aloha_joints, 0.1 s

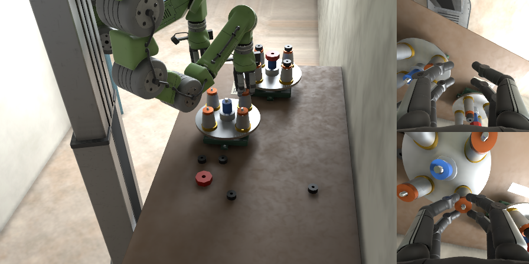R joints -45 -4 38 81 116 153 67, 368 89 138, 0 0 -100, -6 100 0, 11, tips 19 -13 146, 18 14 146, -18 16 146, -18 -14 146. L joints -1 -62 54 124 114 154 34, 233 196 178, 0 0 -100, -14 99 0, 33, tips 19 24 146, 18 -25 146, -18 -25 147, -18 24 146. Torso joints 836. Base. Camera 200 -1133 960, 0 78 -63, 99 -7 -8
[-0.023, -1.090, 0.937, 2.163, 1.994, 2.694, 0.585, 0.26, 0.019, 0.024, 0.146, 0.018, -0.025, 0.146, -0.018, -0.025, 0.147, -0.018, 0.024, 0.146, -0.783, -0.063, 0.656, 1.410, 2.021, 2.667, 1.171, 0.09, 0.019, -0.013, 0.146, 0.018, 0.014, 0.146, -0.018, 0.016, 0.146, -0.018, -0.014, 0.146, 0.836, 0.000, 0.000, 0.000]

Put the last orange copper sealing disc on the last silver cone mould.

[-0.023, -1.091, 0.937, 2.163, 1.993, 2.694, 0.585, 0.26, 0.019, 0.024, 0.146, 0.018, -0.025, 0.146, -0.018, -0.024, 0.147, -0.018, 0.025, 0.146, -0.784, -0.076, 0.687, 1.401, 1.998, 2.694, 1.144, 0.13, 0.019, -0.018, 0.146, 0.018, 0.018, 0.146, -0.018, 0.020, 0.146, -0.018, -0.018, 0.146, 0.836, 0.000, 0.000, 0.000]
